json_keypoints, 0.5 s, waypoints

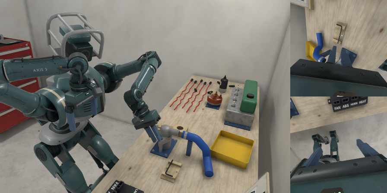R 270 -265 1060, 0 0 -100, 0 -100 0, 110. L 482 -72 915, 54 1 -84, -84 2 -54, 16. Base. Camera 735 -789 1480, -36 83 -43, 91 41 3
{"right": {"points": [269.5, -264.8, 1179.8, 269.4, -199.7, 1059.8, 269.6, -329.7, 1059.7]}, "left": {"points": [417.6, -73.7, 1016.6, 466.7, -71.6, 905.7, 497.1, -72.3, 925.0]}, "base": [0.0, 0.0, 0.000]}

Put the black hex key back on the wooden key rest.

{"right": {"points": [269.6, -265.1, 1179.8, 269.6, -200.1, 1059.8, 269.8, -330.1, 1059.7]}, "left": {"points": [411.6, -74.8, 1028.0, 460.4, -72.5, 916.9, 490.9, -73.1, 936.1]}, "base": [-0.1, -0.1, 0.000]}
